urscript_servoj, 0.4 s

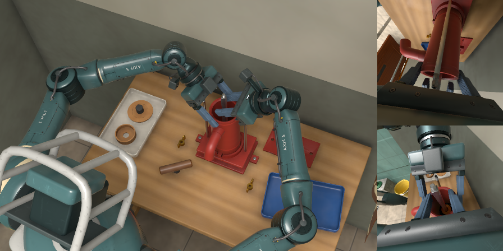R joints 79 24 -66 68 -62 76 -59, 550 -6 258, -12 78 -61, 99 15 0, 40. L joints 84 27 -79 75 -65 65 132, 549 -3 226, -1 -71 -71, 100 -1 0, 82. Torso joints 249. Base. Camera -92 -484 1532, 36 35 -86, 58 -81 -9
servoj([1.3864, 0.4216, -1.1543, 1.1788, -1.0850, 1.3281, -1.0382]) # right
rq_move(163) # right
servoj([1.4676, 0.4673, -1.3717, 1.3151, -1.1379, 1.1310, 2.2999]) # left
rq_move(64) # left
set_torso([0.249])
set_base([0.000, 0.000, 0.0000])

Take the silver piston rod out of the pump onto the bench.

servoj([1.3883, 0.4209, -1.1559, 1.1786, -1.0871, 1.3293, -1.0361]) # right
rq_move(255) # right
rq_move(87) # left
set_base([0.000, 0.000, -0.0002])
